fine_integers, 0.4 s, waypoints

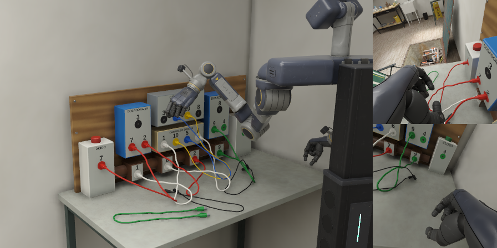R 339 -96 117, 10 33 -94, 97 16 16, 13, tips 14 27 125, 15 67 126, 6 44 75, -10 40 66, -21 39 60. L 398 497 323, 27 24 -93, 67 -74 0, 13, tips 17 -27 106, 17 -67 107, 6 -43 74, -10 -40 66, -22 -39 60. Base. Camera -1324 861 769, 94 -23 -26, -23 -97 1
33935,-9613,11707,-18910,-22908,-4845,1278,1445,2737,12463,1547,6667,12570,598,4362,7459,-984,4008,6595,-2142,3880,5995,39751,49744,32287,-27645,-10644,-5222,1288,1684,-2709,10608,1730,-6675,10744,629,-4319,7421,-1003,-4004,6615,-2155,-3902,5963,0,0,0

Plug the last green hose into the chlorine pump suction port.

33891,-9584,11729,-18927,-22922,-4832,1308,1462,2738,12468,1592,6639,12606,593,4362,7469,-992,3941,6545,-2115,3879,5999,39705,49779,32288,-27660,-10646,-5247,1280,1636,-2780,10597,1676,-6696,10705,627,-4328,7442,-1013,-4011,6544,-2130,-3904,5979,-105,6728,2196
